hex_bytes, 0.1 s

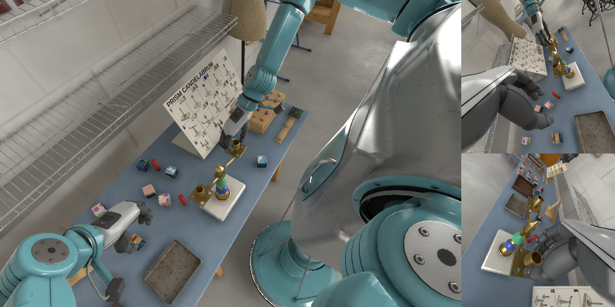R -1 624 461, 0 100 0, -80 0 -61, 33, tips 15 23 124, 24 71 125, 6 71 125. L -214 512 140, 0 100 0, -21 0 -98, 40, tips 15 -19 124, 24 -74 126, 6 -74 125. Base. Camera 875, -2 83 56, 100 3 0

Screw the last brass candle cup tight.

800800800800800800BDD800800800800800800800800800800800800800800800953800800800800800800800800800800800800
